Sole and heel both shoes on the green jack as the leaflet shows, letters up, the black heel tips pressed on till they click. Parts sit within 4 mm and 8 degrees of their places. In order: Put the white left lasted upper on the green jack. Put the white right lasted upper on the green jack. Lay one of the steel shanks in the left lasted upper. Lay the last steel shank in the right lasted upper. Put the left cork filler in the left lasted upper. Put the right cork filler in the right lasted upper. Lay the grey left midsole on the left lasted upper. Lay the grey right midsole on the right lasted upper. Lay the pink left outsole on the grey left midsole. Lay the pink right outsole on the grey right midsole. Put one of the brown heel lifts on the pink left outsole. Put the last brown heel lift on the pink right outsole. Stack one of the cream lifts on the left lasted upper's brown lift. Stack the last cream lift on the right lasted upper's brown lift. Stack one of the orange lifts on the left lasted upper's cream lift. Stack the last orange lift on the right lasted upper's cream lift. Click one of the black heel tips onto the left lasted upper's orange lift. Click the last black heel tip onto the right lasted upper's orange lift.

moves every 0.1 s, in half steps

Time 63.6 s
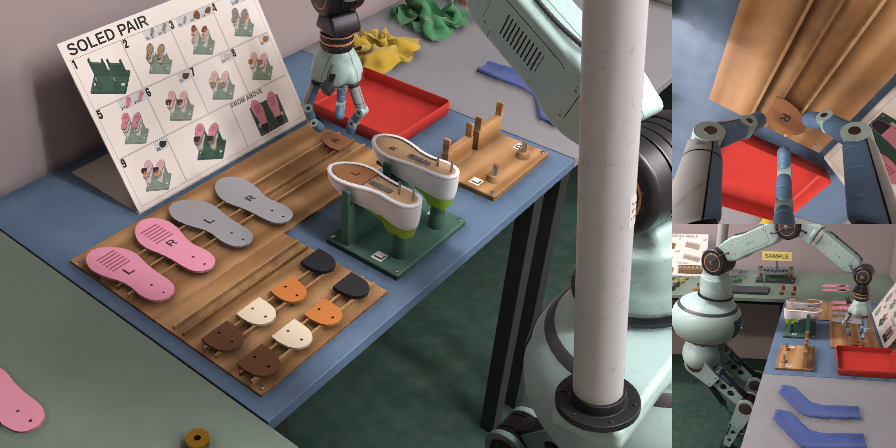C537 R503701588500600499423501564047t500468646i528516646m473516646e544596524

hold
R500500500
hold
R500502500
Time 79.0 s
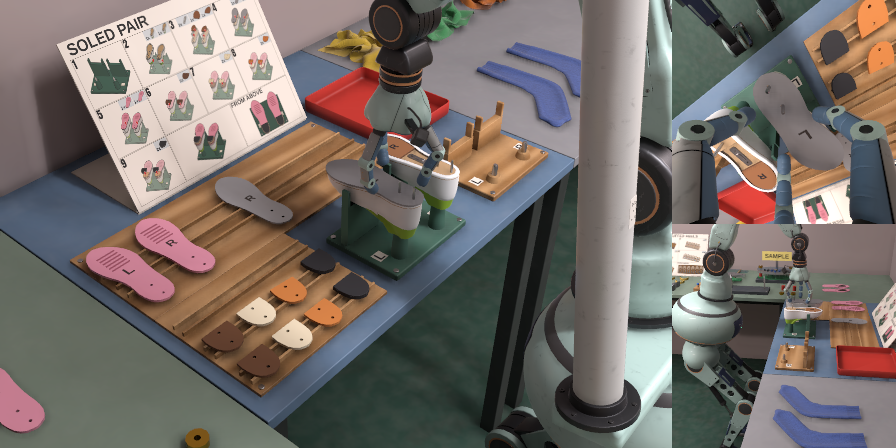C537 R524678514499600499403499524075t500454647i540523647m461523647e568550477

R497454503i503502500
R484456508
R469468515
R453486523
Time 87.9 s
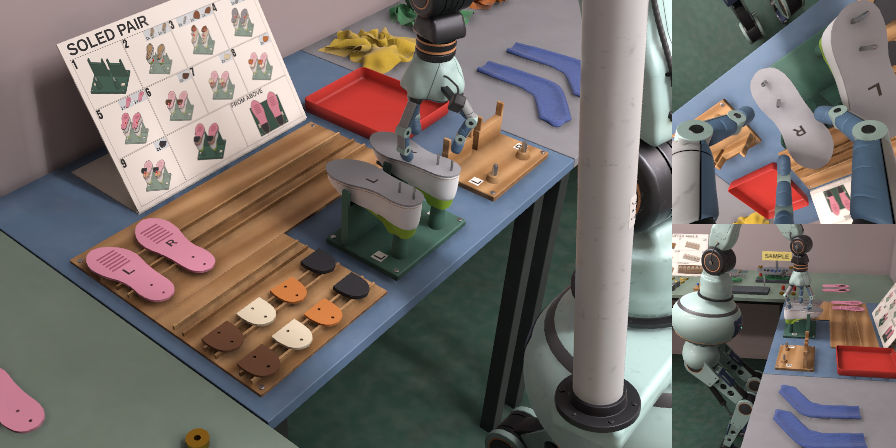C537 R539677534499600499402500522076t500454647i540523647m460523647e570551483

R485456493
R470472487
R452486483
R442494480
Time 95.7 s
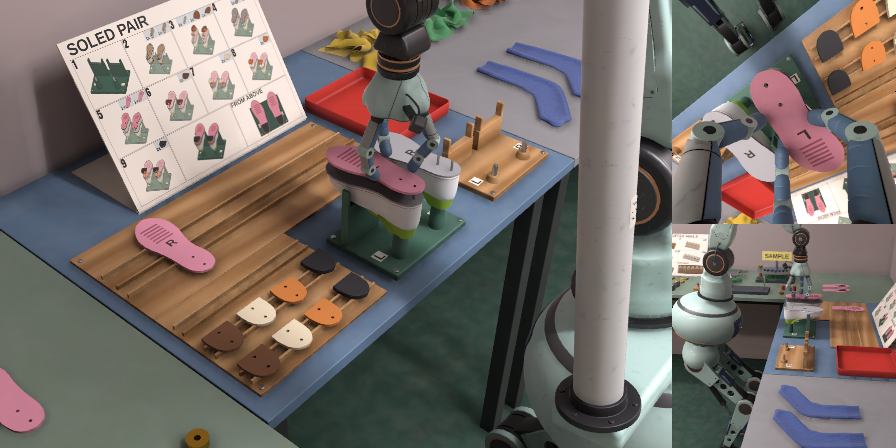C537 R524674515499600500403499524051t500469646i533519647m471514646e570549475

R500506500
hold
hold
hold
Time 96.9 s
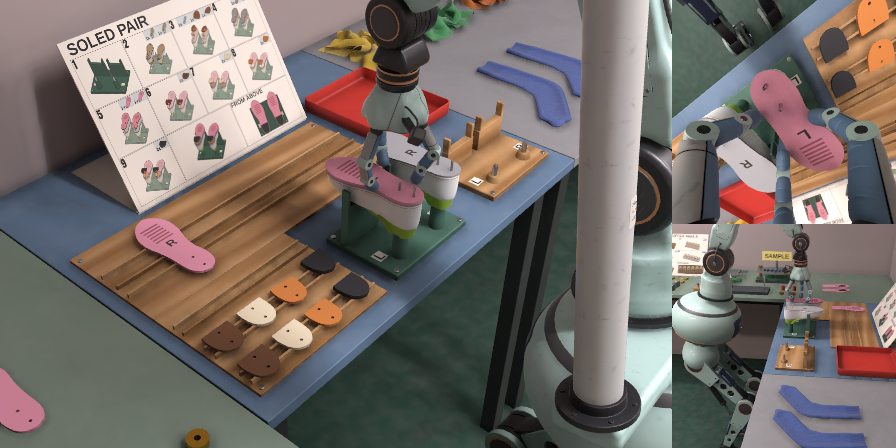C537 R524679515499600500403499524064t500460646i535520647m466519647e567550477

hold
Ri502501500
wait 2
R500498500
R500492500t500497500i503502500m497502500
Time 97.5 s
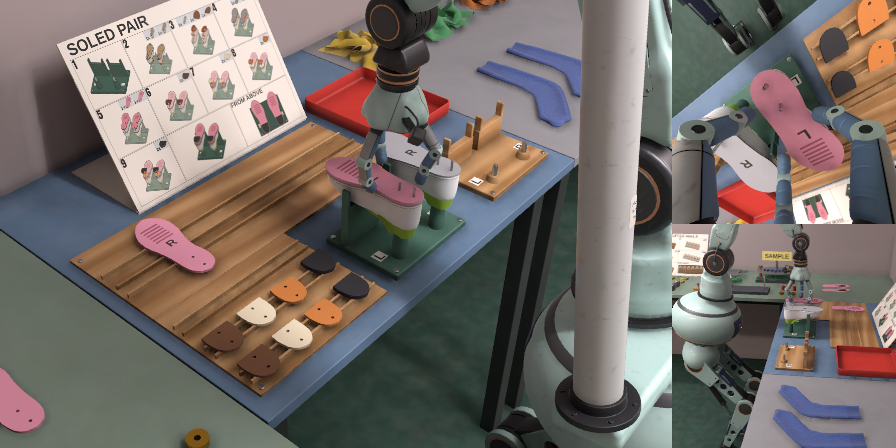C537 R524679515499600500403499524072t500456647i538522647m462522647e567550477

R498476501
R496460499
R484464497
R467476497
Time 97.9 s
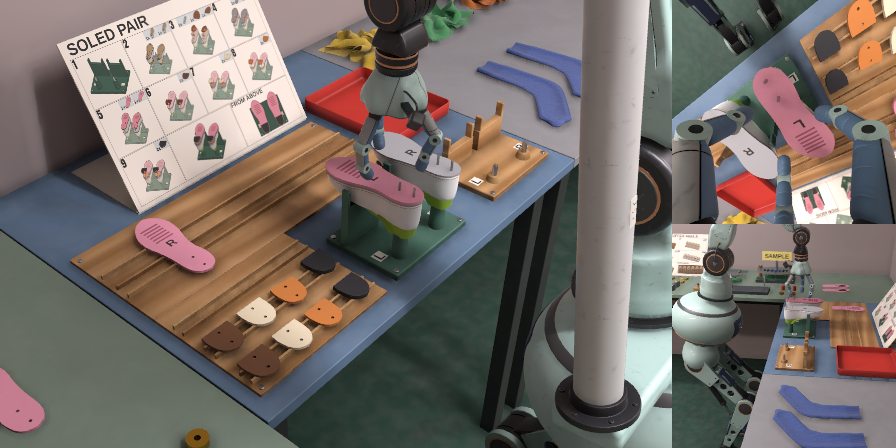C537 R523673515499600500403499524078t500453647i541523647m459524647e571549474

R448488497
R431496496
R415506493
R404516491
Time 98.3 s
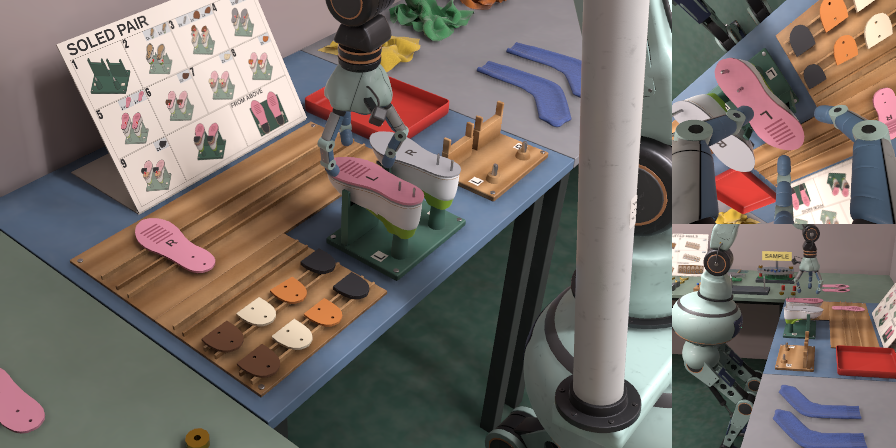C537 R508671513500600500403500524078t500453647i541523647m459524647e563552477

R399522490
R402528491
R404538493
R404544493
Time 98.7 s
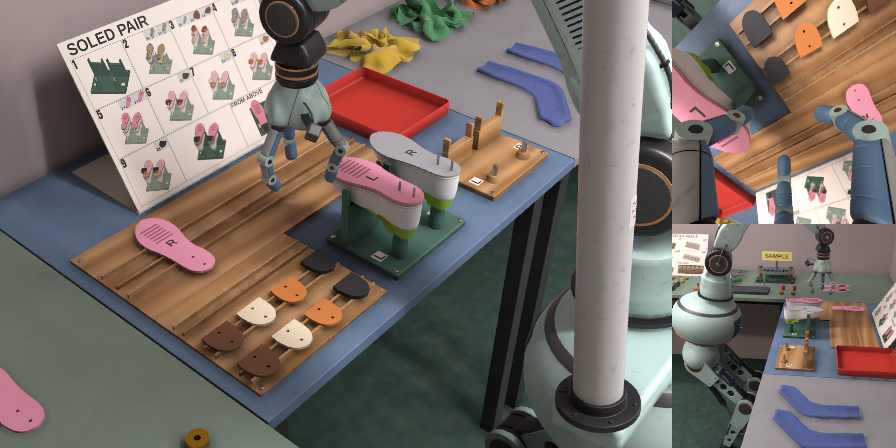C537 R487677512500600500403500524078t500453647i541524647m459524647e548560482

R406548492500500500500
R411552493
R411554493
R411554495
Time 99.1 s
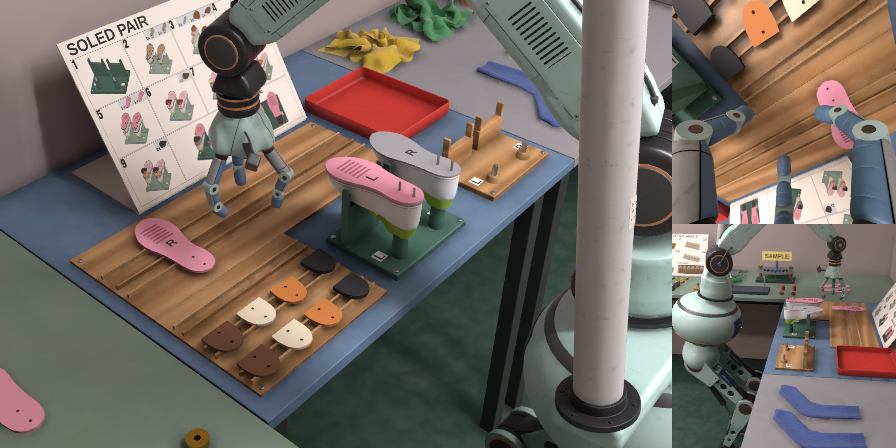C537 R467688510501600500403501524078t500453647i541524647m459524647e531574485

R411554493
R415552493
R428544495
R444536496
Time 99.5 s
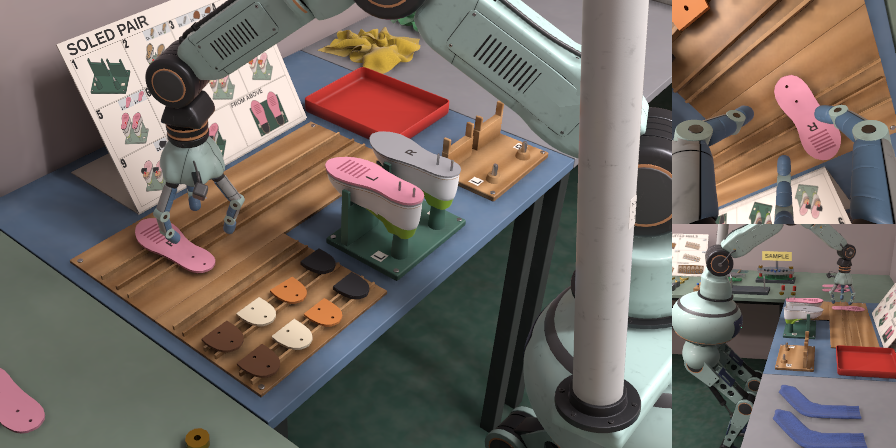C537 R449699508501600500403501524078t500453647i541524647m459524647e518590485

R468520498
hold
hold
hold
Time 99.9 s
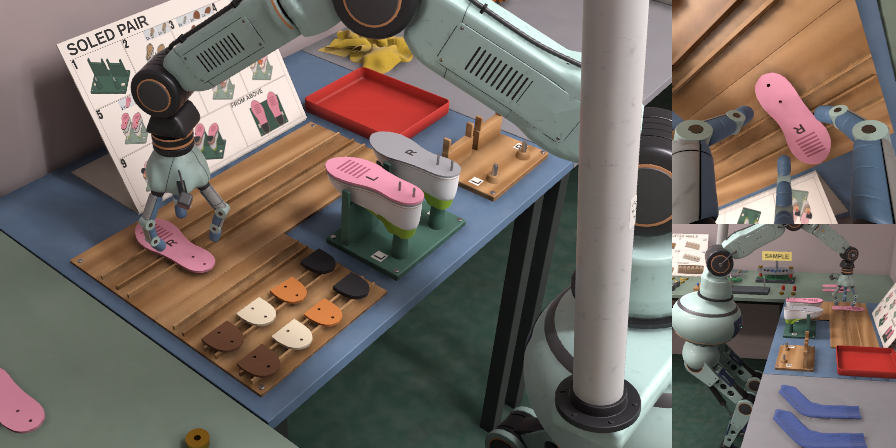C537 R445701508500600500403500524078t500453647i541524647m459524647e516594485

R499516503
R497530503
R499532503
R500524500
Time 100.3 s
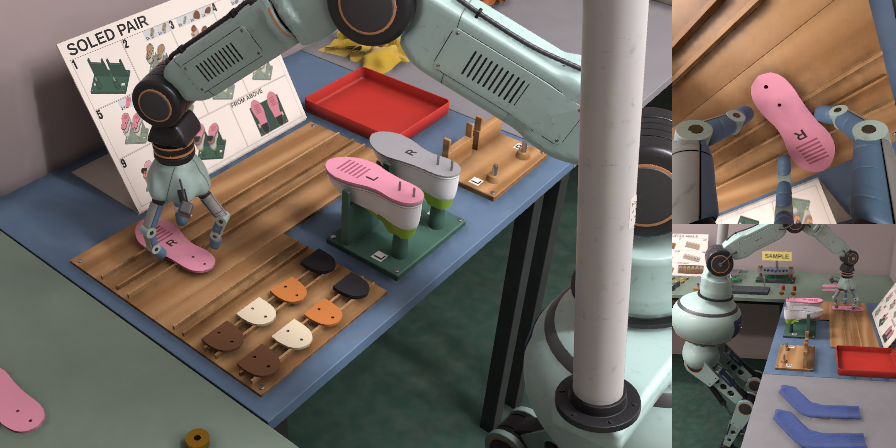C537 R444706508500600500403500524078t500453647i541524647m459524647e514597486

R500514500
hold
hold
Rt500506500i495497500m505497500
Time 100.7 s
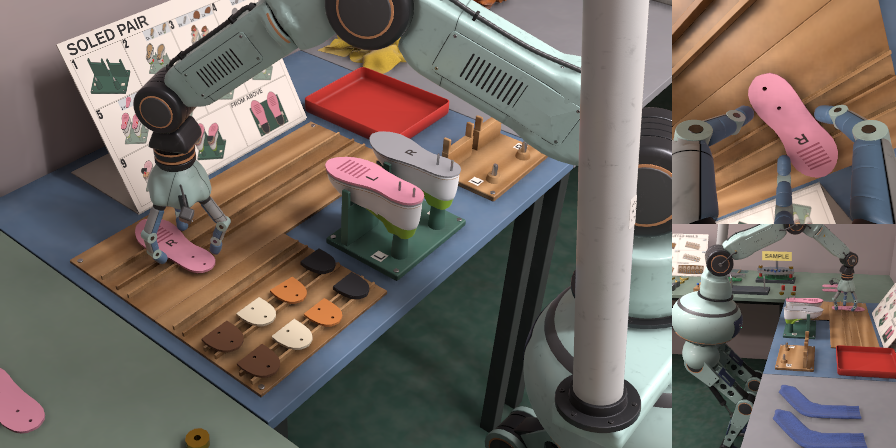C537 R445708508500600500403500524078t500453647i541523647m459524647e514598486

Rt500512500i490494500m510494500
Rt500512500i490494500m510494500
Rt500511500i489494500m511494500
Rt500503499i495497499m505498499
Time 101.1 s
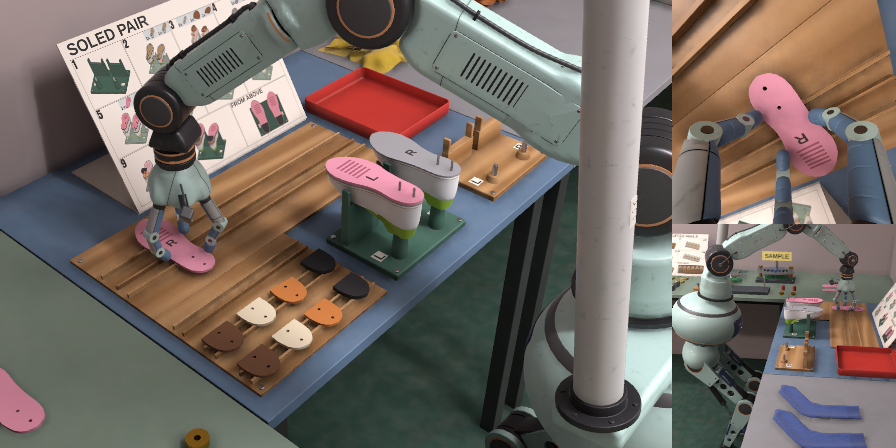C537 R445707508500600500403500524060t500464647i535520647m467518647e514598486

Rt500506498i490495497m508496497
R500500500
R502486499m507498498
R507468502
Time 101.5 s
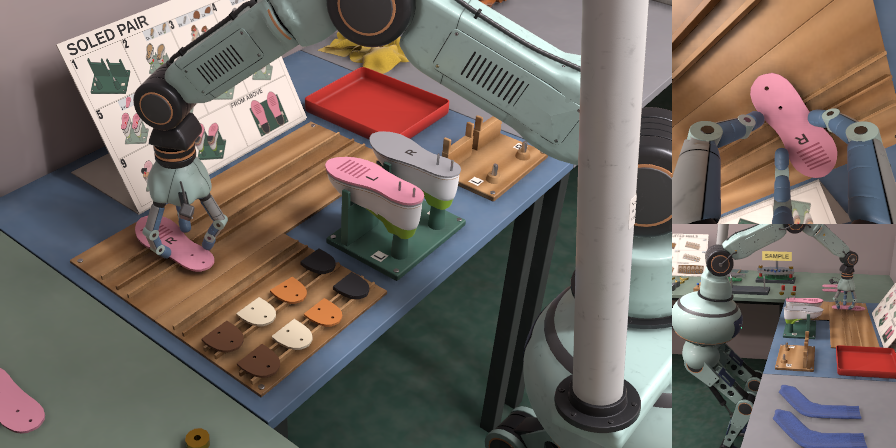C537 R445706508500600500403500524055t500466646i533520647m470514645e514597486

R529456509i492494498
R555450517
R574448523
R581448525
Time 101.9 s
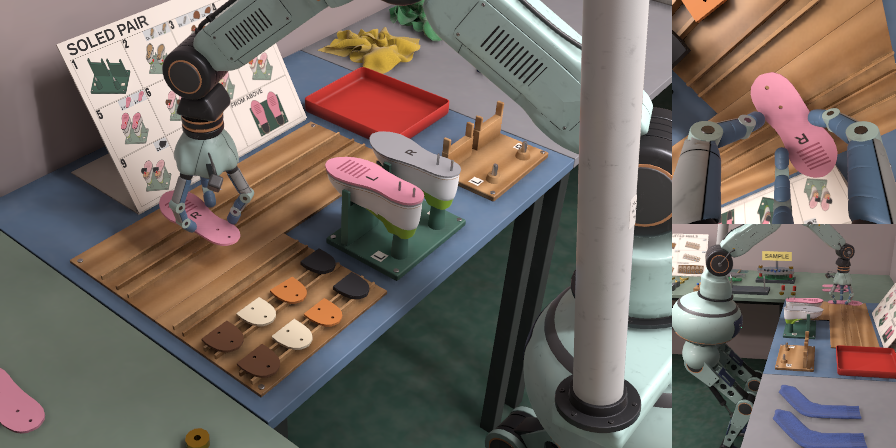C537 R457695512500600500403500524054t500467646i533520647m470514645e523584487

R585448526
R588448527
R588448527
R585450526
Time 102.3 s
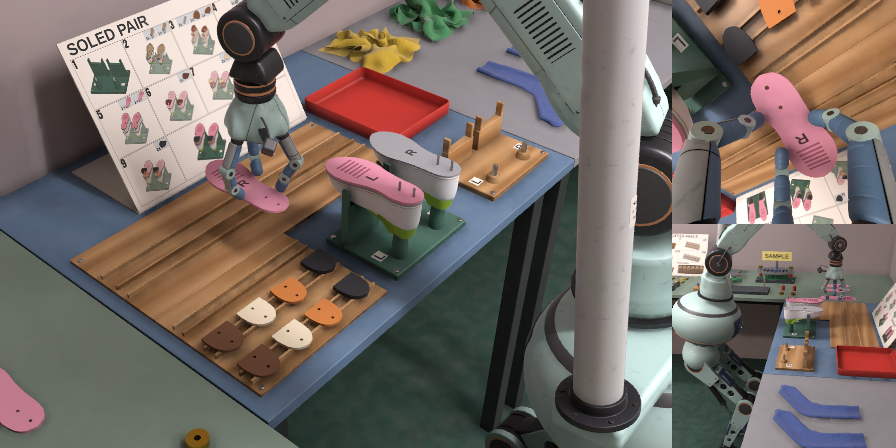C537 R476684518499600500403499524054t500467646i533520647m470514645e537570487

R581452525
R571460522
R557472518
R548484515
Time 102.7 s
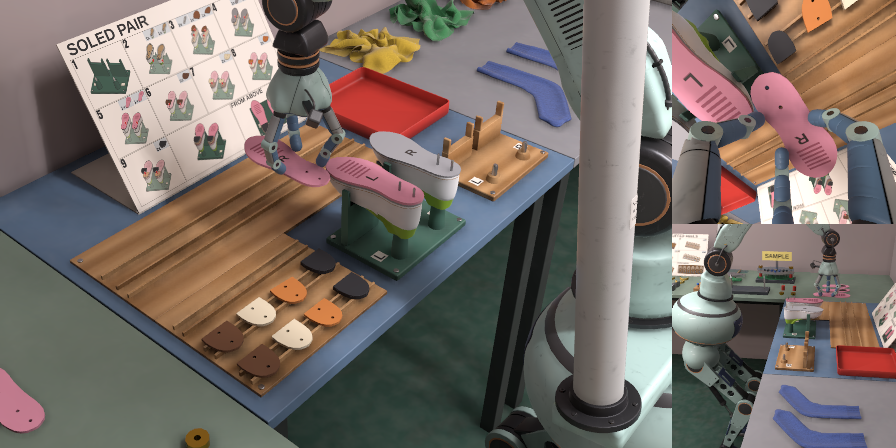C537 R490676522500600500403499524054t500467646i533520647m470514645e548561486

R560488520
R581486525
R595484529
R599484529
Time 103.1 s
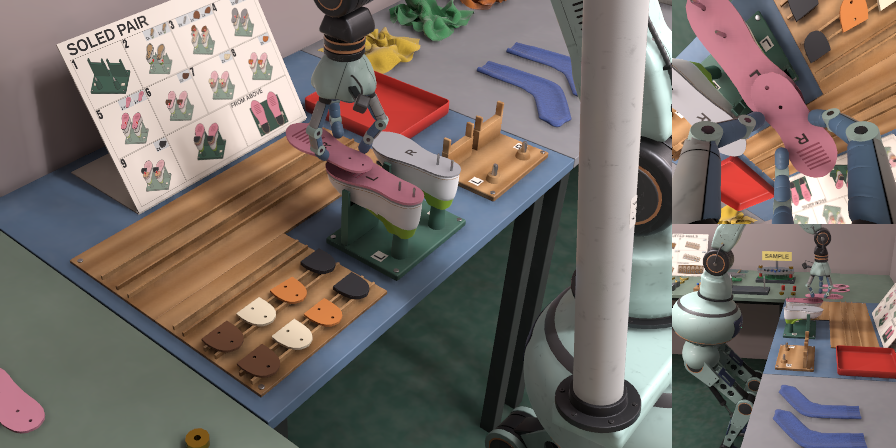C537 R508673528499600500403499524054t500467646i533520647m470514645e558556484

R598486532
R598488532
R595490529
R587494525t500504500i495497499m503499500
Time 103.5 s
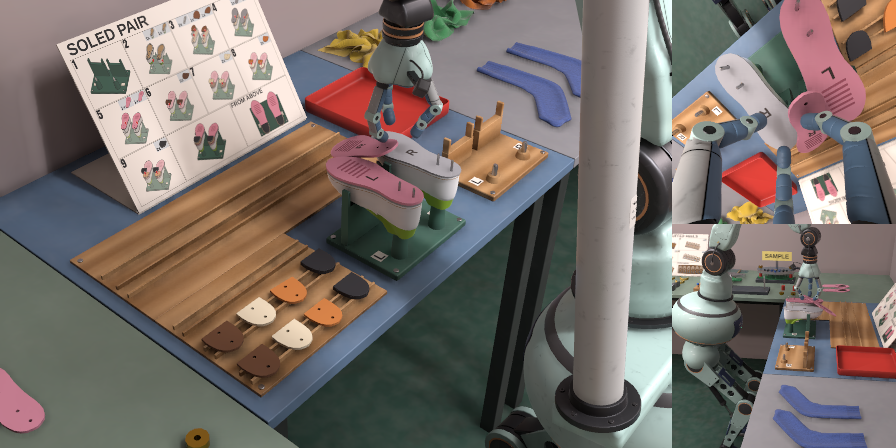C537 R529671534499600500403499524043t500470645i525515645m475515645e568551482

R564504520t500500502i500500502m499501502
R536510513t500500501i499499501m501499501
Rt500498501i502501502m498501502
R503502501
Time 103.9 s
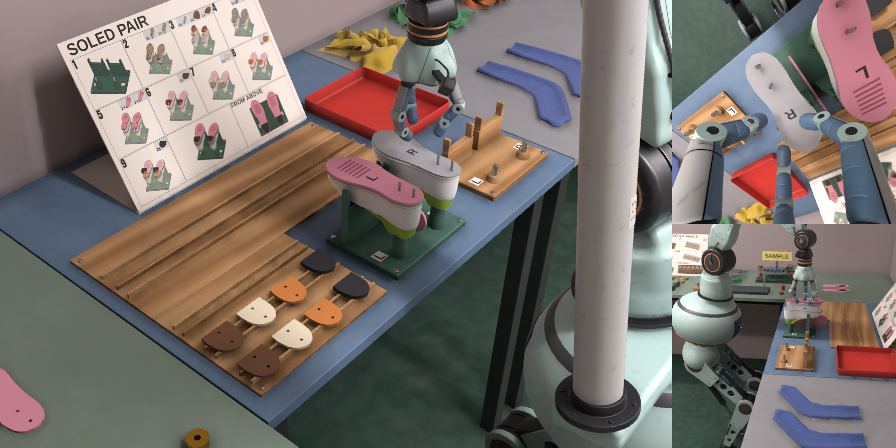C537 R536672537500600500403500524043t500470647i525515646m474515647e570551482

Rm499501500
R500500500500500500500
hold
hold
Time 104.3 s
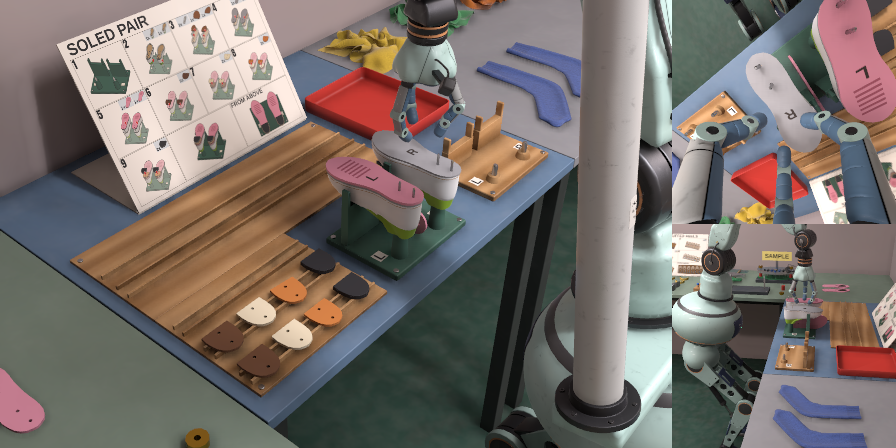C537 R536672537500600500403500524044t500470647i526515647m474515646e570551482

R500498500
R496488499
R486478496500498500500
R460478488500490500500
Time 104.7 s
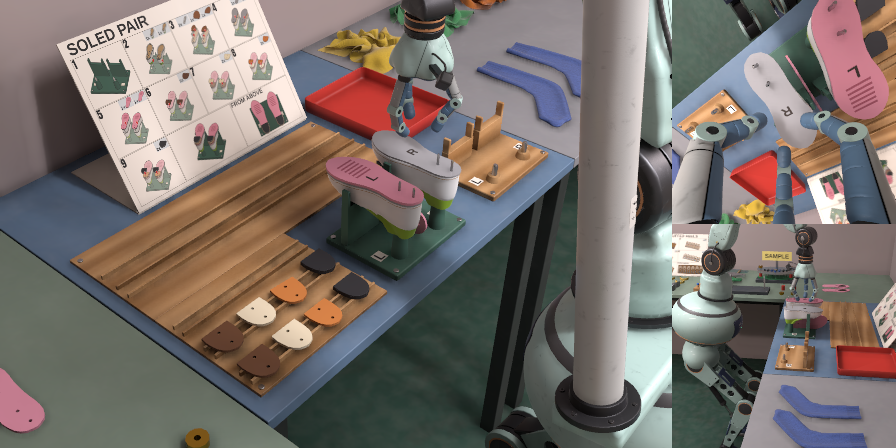C537 R533669536500600500403500523044t500470647i526515647m474515646e571550481

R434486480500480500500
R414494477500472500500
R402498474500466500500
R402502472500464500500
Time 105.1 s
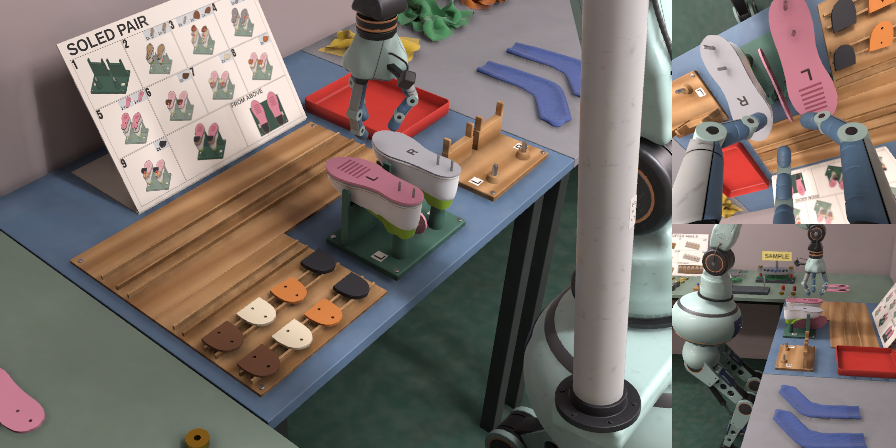C537 R514667531501600500400501501044t500470647i526515647m474515646e565552481

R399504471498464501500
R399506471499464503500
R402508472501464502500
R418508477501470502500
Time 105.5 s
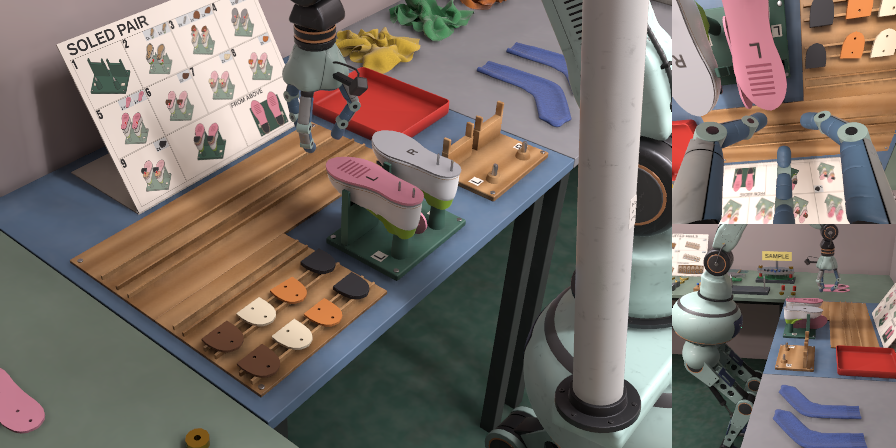C537 R493669525501600501403501475044t500470647i526515647m474515646e554557484

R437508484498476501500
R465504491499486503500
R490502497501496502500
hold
